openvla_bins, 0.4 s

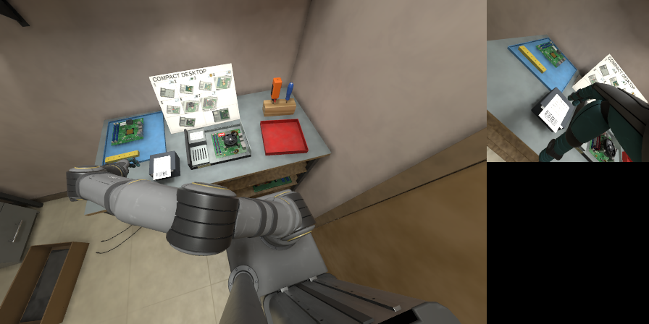R -383 53 569, 0 50 86, -27 -83 48, 81, tips 13 -10 103, 18 89 104, 3 90 105. Base. Camera 744, 0 -50 -86

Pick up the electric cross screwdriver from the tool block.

128 127 129 128 128 128 255 128 128 128 128 128 128 128 128 128 186 99 127
